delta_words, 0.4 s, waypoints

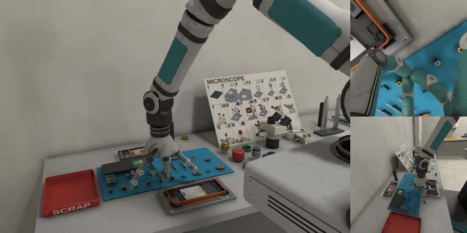R -57 468 822, 0 100 0, -34 0 94, 3, tips 0 -9 133, 110 -36 132, 7 7 133, -7 8 133, -110 -36 132. Base. Camera 501, -1 31 95, 100 4 0

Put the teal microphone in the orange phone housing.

R right 24 down 2 near 53 tipaway 0 close 3t500501500i500500500m498499499r502499499l500500500 B500500500
